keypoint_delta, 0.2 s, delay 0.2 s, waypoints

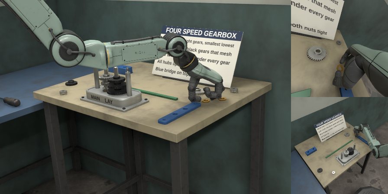R 183 495 1379, -3 99 12, 98 0 22, 17, tips 23 31 128, 23 81 130, 8 52 89, -13 49 79. Base. Camera 494, -2 32 95, 100 6 0

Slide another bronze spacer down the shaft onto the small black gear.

R500502500507500501494500498t500505500i501496500m500500500r500500500 B499500500
